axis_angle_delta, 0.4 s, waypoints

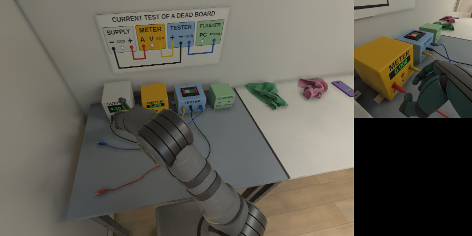R 576 193 102, 64 22 -74, 17 -98 -14, 11, tips 15 22 91, 14 57 92, 5 36 62. Base. Camera 16 145 699, 64 -12 -75, -18 -98 0

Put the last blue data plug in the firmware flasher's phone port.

position: -4.1 9.7 -1.4; rotation: -0.03 -0.25 0.97 33.3; gripper: 1.1; thumb: 0.0 0.0 0.0; index: 0.0 0.0 0.0; middle: 0.0 0.0 0.1
